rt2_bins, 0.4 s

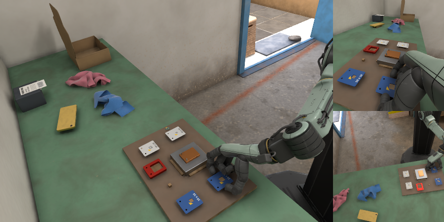R 488 133 21, 50 19 -84, 36 -93 0, 30, tips 22 22 130, 22 90 132, 8 53 90, -13 48 80. Camera 651 558 657, -7 -78 -62, -98 18 -11

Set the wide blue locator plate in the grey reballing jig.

0 128 128 128 128 128 128 205 128 131 127 129 123 127 128 128 128 128 128 128
